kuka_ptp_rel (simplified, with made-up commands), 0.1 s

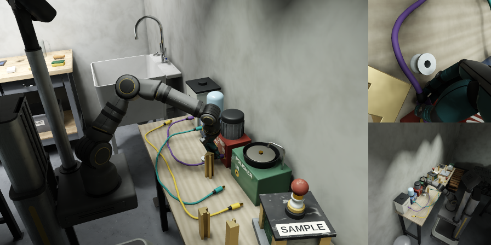R joints -32 40 -56 93 -127 -66 29, 526 -53 50, 36 -37 -85, -19 87 -46, 11, tips 13 29 104, 18 53 105, 3 53 105. Torso joints 450. Base. Camera 126 -922 766, 25 83 -50, 95 -32 -5

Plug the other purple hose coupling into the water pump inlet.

GRIP(0.0)
SET_thumb({thumb_x -1.2, thumb_y -8.4, thumb_z 4.1})
SET_index({index_x 0.6, index_y 4.9, index_z 2.2})
SET_middle({middle_x -0.3, middle_y 5.0, middle_z 2.3})
SET_base({forward -0.3, left 0.0, turn_left 0.01})
